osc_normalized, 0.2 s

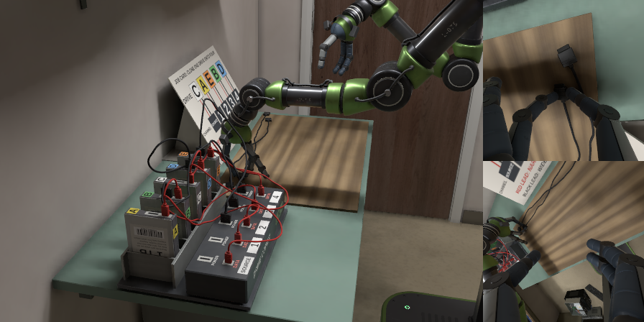R 471 -120 269, 27 27 -92, -52 -77 -38, 70, tips 0 -44 145, 12 43 146, -12 43 146. L 682 164 31, -9 12 -99, 96 -26 -12, 49, tips 0 12 146, 12 -93 137, -12 -15 149. Base. Camera 318 1442 690, 24 -87 -43, -97 -26 -2

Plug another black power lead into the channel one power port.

[0.000, 0.000, 0.000, 0.000, 0.000, 0.000, -0.10, 0.000, 0.000, 0.000, 0.000, 0.000, 0.000, 0.000, 0.000, 0.000, 0.000, 0.000, 0.000, 0.000, 0.000, 0.000, 0.42, 0.000, 0.006, 0.000, 0.000, 0.000, 0.000, 0.000, 0.000, 0.000, 0.000, 0.000, 0.000]
